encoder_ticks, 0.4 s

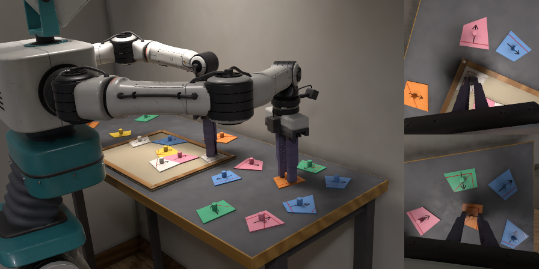R joints 89 53 -93 85 -90 86 -137, 518 -337 19, 0 0 -100, -20 -98 0, 32. L joints 93 -4 -98 70 -84 83 -159, 461 -82 25, 0 0 -100, -79 -61 0, 11. Torso joints 330. Base. Camera -228 -1142 515, 50 80 -33, 83 -55 -8
3059,2654,989,3012,1021,3023,493,32,3107,2000,930,2844,1088,2993,239,11,330,0,0,2048

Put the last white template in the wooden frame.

3059,2653,989,3012,1020,3023,493,0,3107,2000,930,2844,1089,2994,238,33,330,0,0,2048
